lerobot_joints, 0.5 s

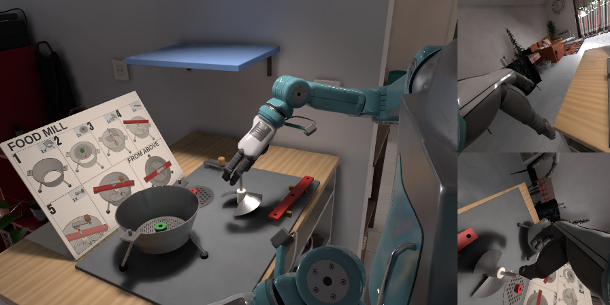R joints 7 62 -3 128 72 -61 -48, 423 -287 139, 46 -12 -88, 28 96 2, 54, tips 15 12 125, 21 81 125, 4 82 125. L joints 4 15 -42 144 140 101 -110, 372 155 115, 42 -11 -90, -74 -61 -27, 96, tips 15 12 123, 21 -106 124, 4 -106 125. Torso joints 377. Base. Camera 214 429 550, 28 -86 -43, -96 -28 -6
{"right_j1.pos": 7.3, "right_j2.pos": 62.1, "right_j3.pos": -3.3, "right_j4.pos": 128.1, "right_j5.pos": 72.1, "right_j6.pos": -60.8, "right_j7.pos": -47.5, "right_grip.pos": 57, "right_thumb_x.pos": 14.9, "right_thumb_y.pos": 12.2, "right_thumb_z.pos": 124.6, "right_index_x.pos": 20.7, "right_index_y.pos": 81.5, "right_index_z.pos": 125.2, "right_middle_x.pos": 3.9, "right_middle_y.pos": 81.6, "right_middle_z.pos": 125.4, "left_j1.pos": 3.5, "left_j2.pos": 14.5, "left_j3.pos": -41.8, "left_j4.pos": 144.0, "left_j5.pos": 140.5, "left_j6.pos": 101.2, "left_j7.pos": -110.4, "left_grip.pos": 100, "left_thumb_x.pos": 15.1, "left_thumb_y.pos": 11.9, "left_thumb_z.pos": 123.1, "left_index_x.pos": 21.2, "left_index_y.pos": -105.6, "left_index_z.pos": 124.3, "left_middle_x.pos": 4.1, "left_middle_y.pos": -106.1, "left_middle_z.pos": 125.3, "t1.pos": 376.9, "forward.pos": 0.0, "left.pos": 0.0, "turn_left.pos": 0.0}

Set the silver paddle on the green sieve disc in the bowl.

{"right_j1.pos": -15.9, "right_j2.pos": 64.1, "right_j3.pos": 14.8, "right_j4.pos": 130.9, "right_j5.pos": 75.2, "right_j6.pos": -54.0, "right_j7.pos": -54.3, "right_grip.pos": 57, "right_thumb_x.pos": 15.0, "right_thumb_y.pos": 11.9, "right_thumb_z.pos": 124.5, "right_index_x.pos": 20.6, "right_index_y.pos": 81.5, "right_index_z.pos": 125.2, "right_middle_x.pos": 4.0, "right_middle_y.pos": 81.6, "right_middle_z.pos": 125.4, "left_j1.pos": 3.4, "left_j2.pos": 14.6, "left_j3.pos": -41.9, "left_j4.pos": 143.8, "left_j5.pos": 140.4, "left_j6.pos": 101.0, "left_j7.pos": -110.2, "left_grip.pos": 100, "left_thumb_x.pos": 15.1, "left_thumb_y.pos": 11.9, "left_thumb_z.pos": 123.1, "left_index_x.pos": 21.2, "left_index_y.pos": -105.6, "left_index_z.pos": 124.3, "left_middle_x.pos": 4.1, "left_middle_y.pos": -106.1, "left_middle_z.pos": 125.3, "t1.pos": 378.0, "forward.pos": -0.1, "left.pos": 0.2, "turn_left.pos": 0.0}
